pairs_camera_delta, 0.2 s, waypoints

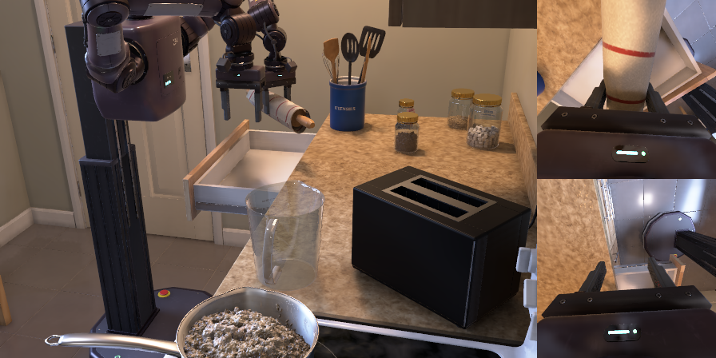R -63 -155 1436, 3 92 40, -96 -9 28, 70. L 26 -217 1797, 3 91 40, -90 20 -39, 58. Base. Camera 1559, -4 -92 -40

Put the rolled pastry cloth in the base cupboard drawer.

R: position x=-3 y=-3 z=+2 rotation rx=-0.1 ry=+0.0 rz=-0.1 | L: position x=-3 y=-4 z=+2 rotation rx=-0.2 ry=+0.0 rz=-0.1 grip=-10
